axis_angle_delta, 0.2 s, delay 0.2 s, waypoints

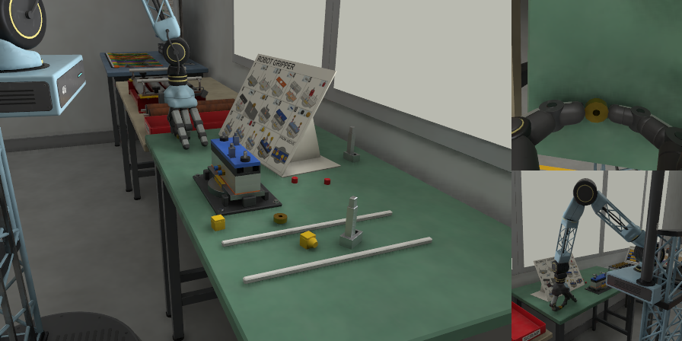R 424 373 5, 0 0 -100, 31 -95 0, 26, tips 0 -26 158, 30 125 157, 0 23 160, -30 124 158. Base. Camera 371 -1009 423, 20 91 -36, 98 -21 1

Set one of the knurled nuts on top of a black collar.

position: 0.0 0.1 0.0; gripper: 0.9; thumb: 0.0 0.4 -0.3; index: 0.0 -0.7 0.6; middle: 0.0 -0.9 -0.4; ring: 0.0 -0.8 0.7
base: 0.0 0.0 0.1
